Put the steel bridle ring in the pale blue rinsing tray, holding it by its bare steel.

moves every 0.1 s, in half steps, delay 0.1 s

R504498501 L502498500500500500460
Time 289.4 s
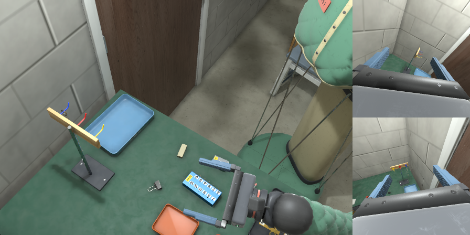C556 R487652493424529442437485576110e551679641 L511686328406507533531482593110e653767331

L497498505500498498460
L489502514500496498460
L475506529499492494465
L459512544500488490500
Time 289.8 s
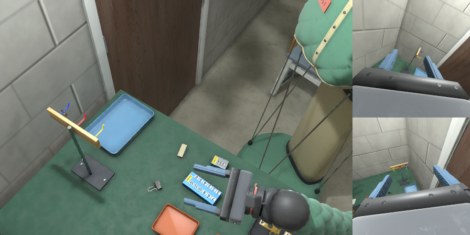C556 R487652493424529442437485576110e552679641 L508687330405508531529482594062e652767331

L446516558501484486500
L435520570502480482500e413514534
L432520575502478482500
L430520574500478482500
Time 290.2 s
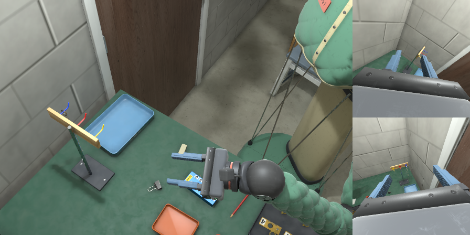C556 R487652493424529443437485576110e551679641 L496691343404519519515479596051e641769335

R504496501 L430522574500478482500
L432522575502478482500
L434522573502478482500
L432522573502478480500
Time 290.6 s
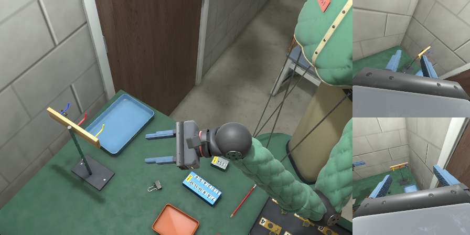C556 R486652493424529442437486576110e552679641 L481696359405531504497477597051e621772346

R505496497 L443516563502480484500
L461510545501486488500e439484515
L472506533500492492500e473450428
L476504525499492494500e488410362
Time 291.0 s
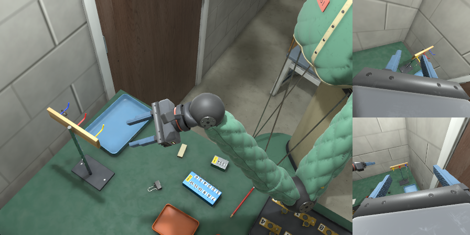C556 R486652494424529442437486576110e551679640 L470699371409541493482478596051e604771357

L479508522501492494500e485390355
R505498495 L475510529502492490500e468376368
L467512540503490488500e445374399
L459512546501488488500e429382435
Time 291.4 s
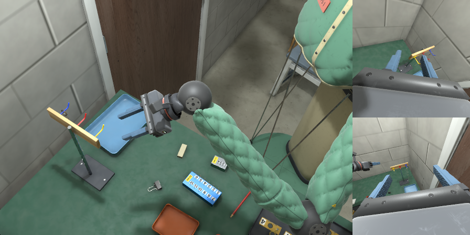C556 R487652493424529443437485576110e551679640 L464702378412546487475479594051e600750329

R501498504 L453516553501486486500e416402473
L445518561502484484500e398416508
L437518572502480482500e383430539
L434520575502480480500e381446565
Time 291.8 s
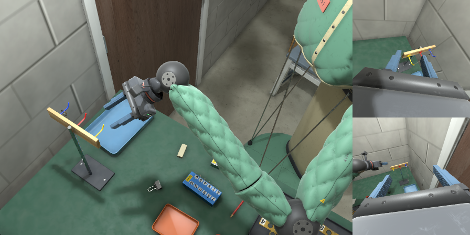C556 R486652494424529442437486576110e552678641 L453706390419554477462482590051e583729321

L436520576502480480500e387438567
R505496495 L435520578502480480500e385414564
L436518574502478482500e389398563
L437520572502478482500e398398571
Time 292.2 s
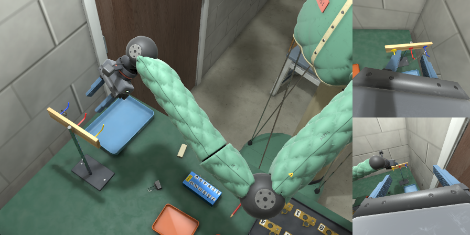C556 R486652493424529443437486576110e551679641 L438711406432565466446487583051e560715334

L437522570502478480500e401398584
L433526569502478480500e404398599
L437534551502480480500e421410597
R505496497 L448544523504482484500e443432580
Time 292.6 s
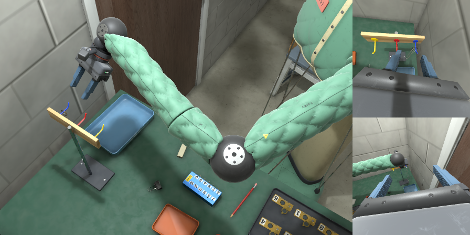C556 R486652493424529443437485576110e551679640 L424717421448573456432495573051e540693349

L462544498503486488500e462456559
L477534485502492492500e478488542
L491518486503496497500e490504526
hold
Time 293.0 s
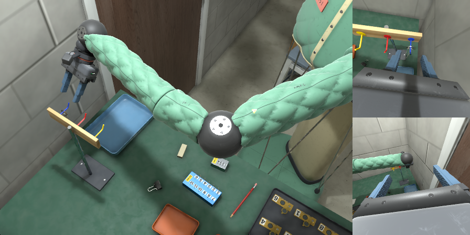C556 R486652493424529442437486576110e550679640 L416726421458578453425500566051e533682360

L503500497
hold
L502498500
hold
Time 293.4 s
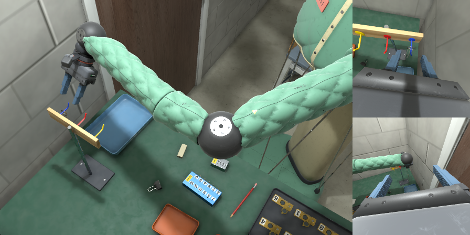C556 R487652493424529442437485576110e551679640 L416726420458578453425500566051e533682360

R503496497
L505496497
L507494495
hold
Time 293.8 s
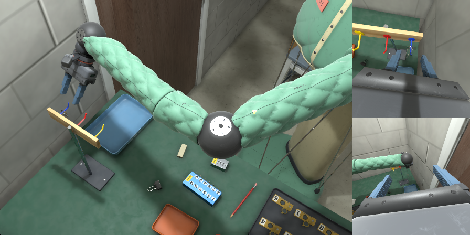C556 R486652493424529442437485576110e551679640 L416727420458578453425500566051e533683360

hold
hold
L497504493
L493514486500498500500
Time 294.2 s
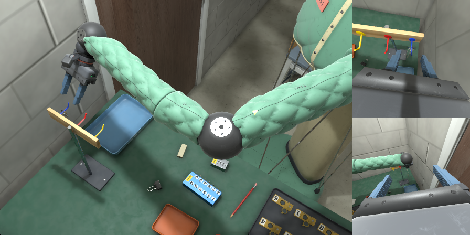C556 R487652493424529442437485576110e551679640 L416726420458578453425500566051e533682359

L485528476500496500500
L480536471500496500500
L482534471500496500500
L485528476500496500500
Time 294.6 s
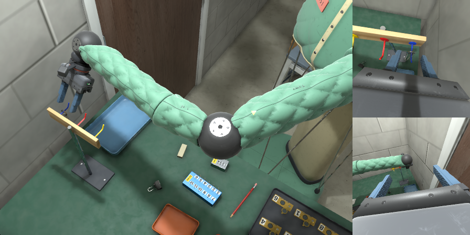C556 R486652493424529442437485576110e551679640 L412733415460578452423500564051e533685361

L490520481
L495514487
hold
hold
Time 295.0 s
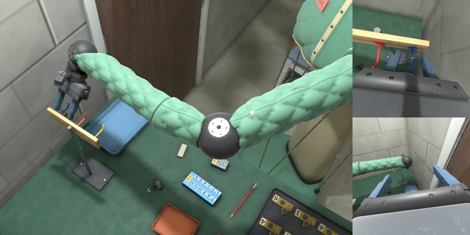C556 R487652493424529442437485576110e551679640 L409738412461578451422500563051e533687362

L504496499500500500469
hold
hold
hold
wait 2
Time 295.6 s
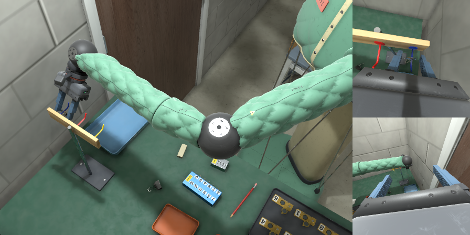C556 R487652493424529442437485576110e551679640 L409738412461578451422501563035e533687362

hold
hold
hold
hold
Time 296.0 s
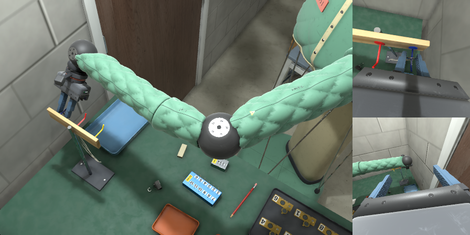C556 R487652493424529442437485576110e551679640 L410738412461578451422501563025e533687362

hold
hold
hold
hold
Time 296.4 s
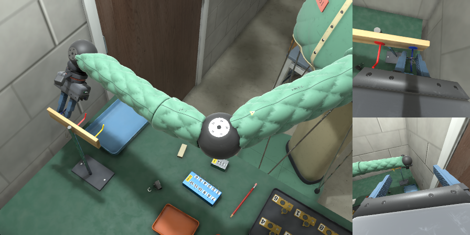C556 R487652493424529442437485576110e551679640 L409738412461578451422501563025e533687362

hold
hold
hold
hold
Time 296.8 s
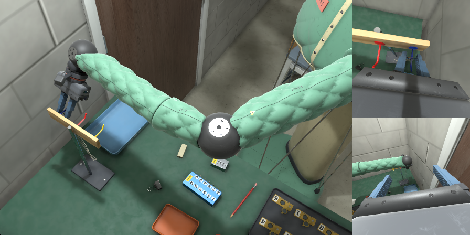C556 R487652493424529442437485576110e551679640 L410738412461578451422501563025e533687362

hold
hold
L505488503500500502500
L510482508
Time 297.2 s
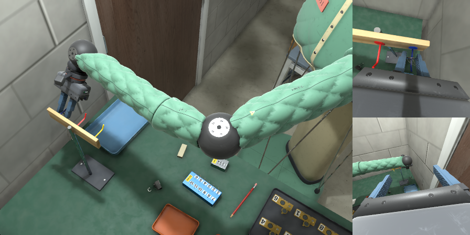C556 R487652493424529442437485576110e551679640 L410738412461578451422501563025e533687362

L513484513
L517490516
L516486518
L516480518
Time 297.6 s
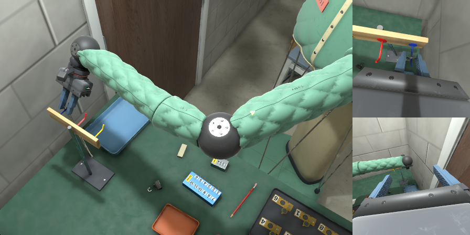C556 R487652493424529442437485576110e551679640 L411735415460578451422500563025e533686362

L514476518
L516474518
L525478526
L532484538
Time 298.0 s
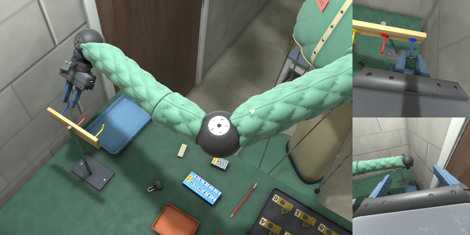C556 R487652493424529442437485576110e551679640 L414731419460578451422500563025e532685362

L539496544500502500500
L545504547500504500500e492494517
L548514543500506500500e494484509
L550514542500506502500e493492511
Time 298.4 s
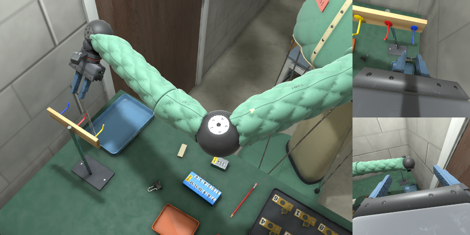C556 R487652493424529442437485576110e551679640 L421731428459577452423500564025e532684362

L552518542500506500500e497510512
L550518542500508500500
L538514531
L528508521500504500500
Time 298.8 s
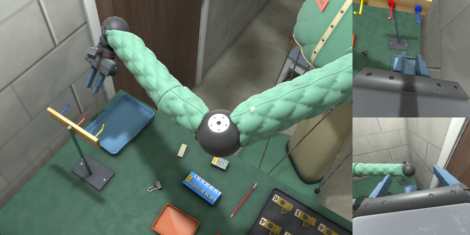C556 R487652493424529442437485576110e551679640 L431735437456577453427500568025e532684361

L516502512
hold
L502496498
hold
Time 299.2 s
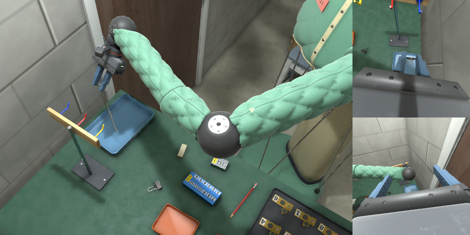C556 R487652493424529442437485576110e551679640 L435736440456577454428500569025e533685361

hold
hold
hold
hold
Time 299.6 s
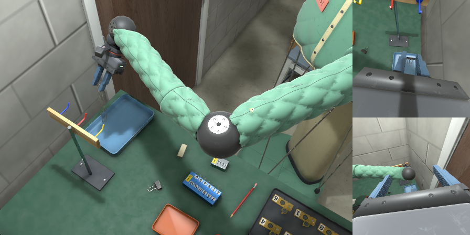C556 R487652493424529442437485576110e551679640 L435736440456577454428500569025e533685361

hold
hold
hold
hold
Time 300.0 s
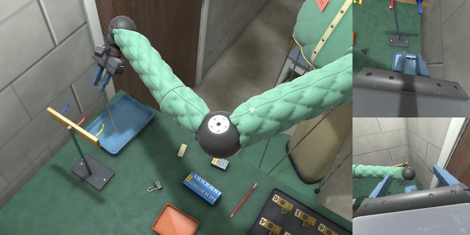C556 R487652493424529442437485576110e551679640 L435736440456577454428500569025e533685361

L504510501500502502500
L505526503
L510550508498504502500
L512568511497506503500
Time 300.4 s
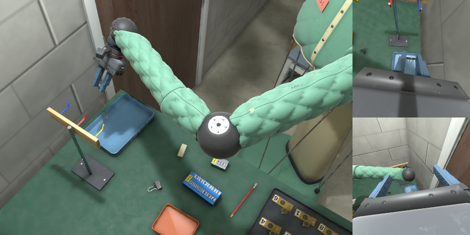C556 R487652493424529442437485576110e551679640 L435739440455577454429499570025e533686362

L515586514497508503500
L515592516497508503500
L517596516497508503500
L515594516497508505500
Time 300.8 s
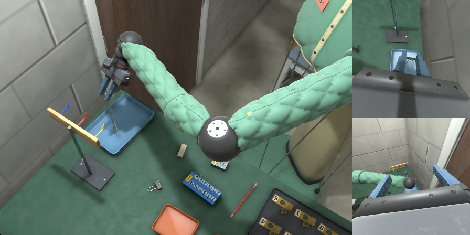C556 R487652493424529442437485576110e551679640 L437756443451575455432500573025e534695364

L516596518497508505500e496530534
L516594518497508503500e489512539
L514596518497508503500e490518543
L517598516497506503500e489516547
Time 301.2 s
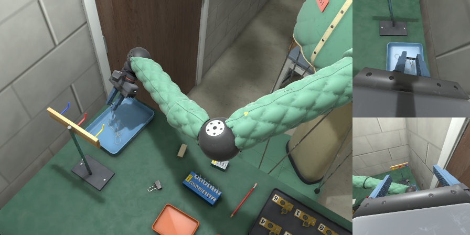C556 R487652493424529442437485576110e551679640 L440776447446572456436500577025e534701368

L516596518497506503500e493524550
L516588518497508503500e493520552
L518574518500506502500e491514549
L516554518500504502500e492514545
